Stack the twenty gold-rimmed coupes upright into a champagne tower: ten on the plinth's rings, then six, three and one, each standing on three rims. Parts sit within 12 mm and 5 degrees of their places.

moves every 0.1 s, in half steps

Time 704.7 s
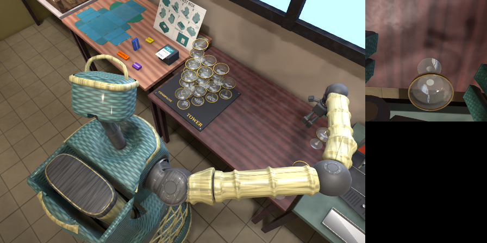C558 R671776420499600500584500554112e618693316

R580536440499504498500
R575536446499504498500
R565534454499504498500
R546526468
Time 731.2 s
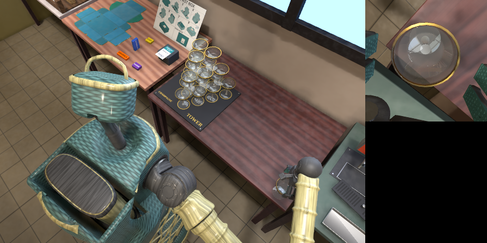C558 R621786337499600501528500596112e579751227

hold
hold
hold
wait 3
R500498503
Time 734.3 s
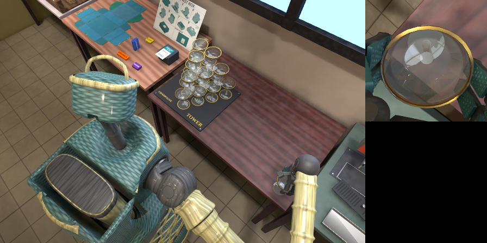C558 R619784342500600500528500596090e580749228

R462424569
R454428582
R452434589500502500500
R451440592
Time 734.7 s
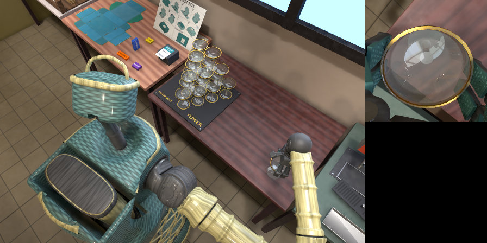C558 R609769359501600500529500596090e593735240

R450444590
R450448590
R451450592
R452450593501502502500
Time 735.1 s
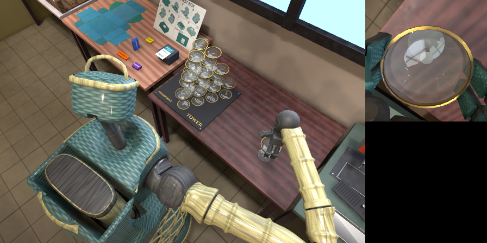C558 R600760375501600500529500596090e605715256

R450448593
R448448594
R450450593
R451450594
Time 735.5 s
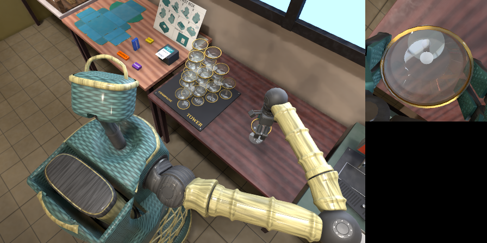C558 R588748397500600500530500595090e611694277

R451448594
R449448596500502500500
R450450593
R450450593
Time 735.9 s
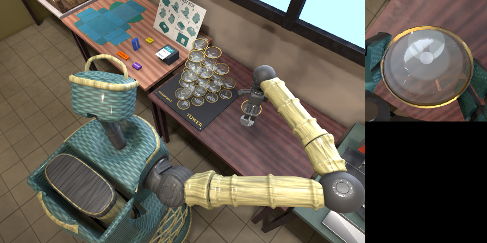C558 R577737417500600499531501595090e611676299

R450450593
R450448593
R451448594e480452597
R451450594503502500500
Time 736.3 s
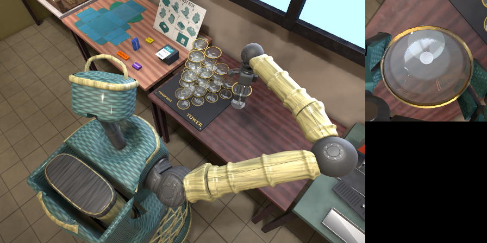C558 R568728434500600499531501595090e607663321

R450450593
R450450593
R450450593
R450450593
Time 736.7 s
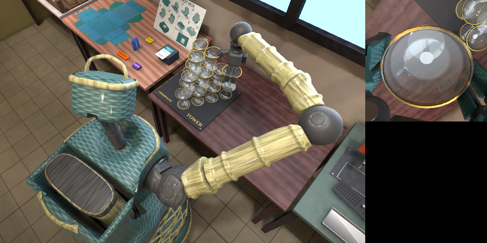C558 R556716456500600499531500595090e599653341

R451450592
R450450590
R450450590
R451452592500502500500
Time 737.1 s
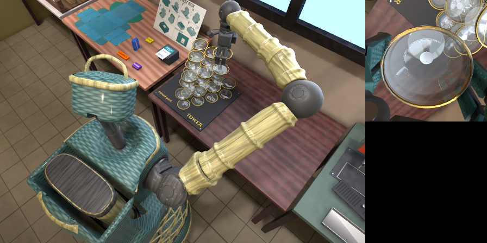C558 R545706476500600499532501595090e588647361

R451452592
R450456593
R448460594
R448468594
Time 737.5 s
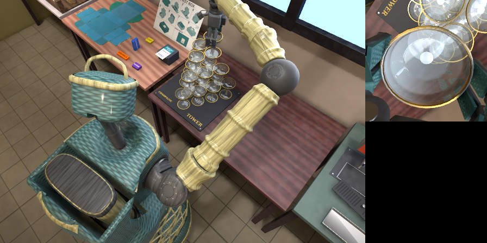C558 R534697496500600499532501595090e575644380

R450478593
R459500578
R468518561503502500500
R484530535
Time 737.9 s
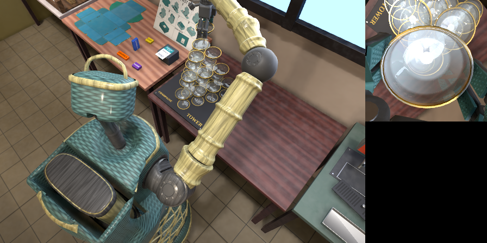C558 R525698512500600499533501594090e563646396

R495530514
R500520500502500499500
hold
hold
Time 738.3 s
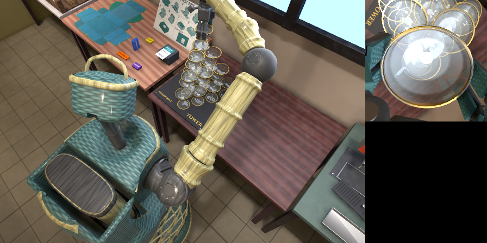C558 R525701512500600500533500594090e563648398

R500498500
hold
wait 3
R502500499
hold
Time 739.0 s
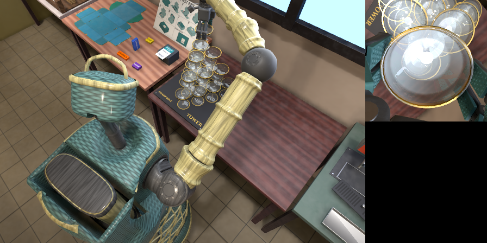C558 R525701512500600500533500594090e563648398

hold
hold
R497504500
R499512498
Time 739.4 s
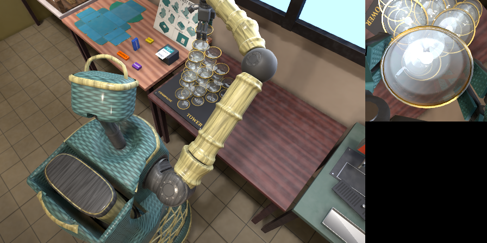C558 R525702512500600500533500594090e563648398

R499522498
R500524500
R500522500
R499516498
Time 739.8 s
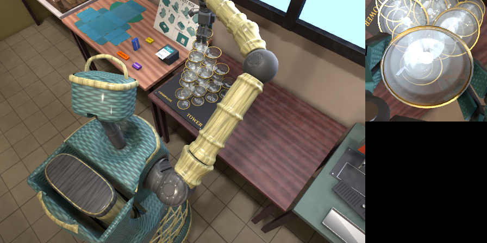C558 R526707512500600500533500594090e565650398

R499510498
R500506500502500499521
hold
hold
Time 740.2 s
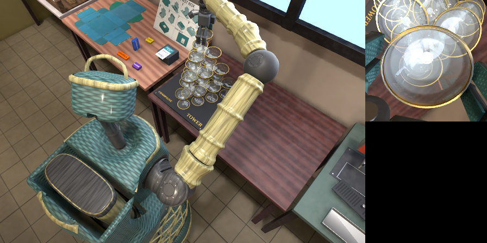C558 R526709512501600501533499594110e565650398

hold
hold
hold
R497486500
R497468500
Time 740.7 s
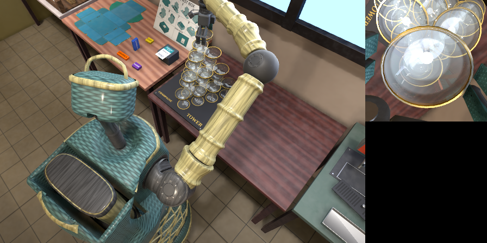C558 R526708512500600501533499594111e565650398

R498448494
R497436482
R492436456
R484442429
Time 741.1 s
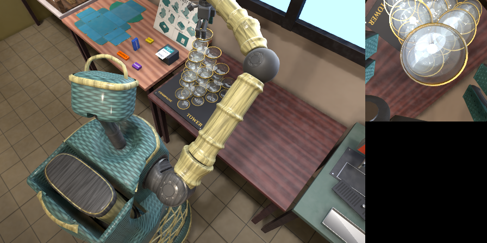C558 R525696508501600501533499594112e564645394

R482452409e524458425
R482464399498500501500e527462420
R482476403
R484484415
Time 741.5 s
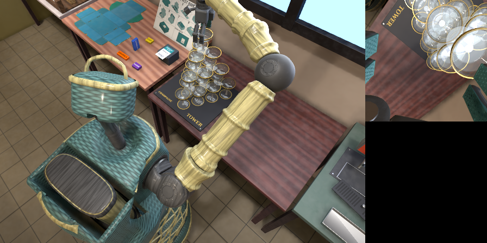C558 R521688488500600501533499594111e570637377

R486490435
R490494457
R494498479
hold
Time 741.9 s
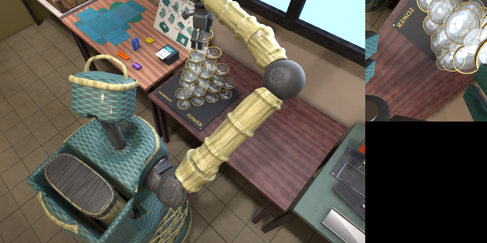C558 R519686478500600501533499594111e573635370

hold
hold
hold
hold
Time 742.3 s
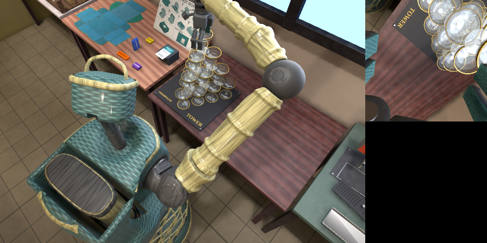C558 R519686478500600500533500594112e573635370

hold
hold
hold
hold
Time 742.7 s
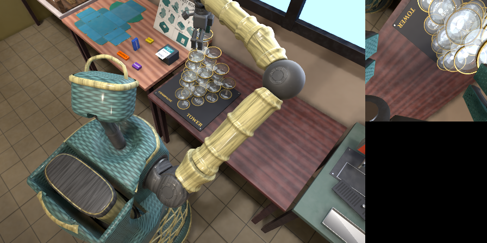C558 R519686478500600500533500594112e573635370

hold
hold
hold
hold
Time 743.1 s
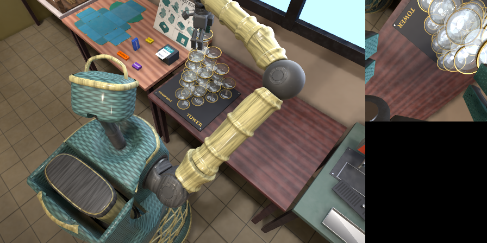C558 R519686478500600500533500594111e573635370

done
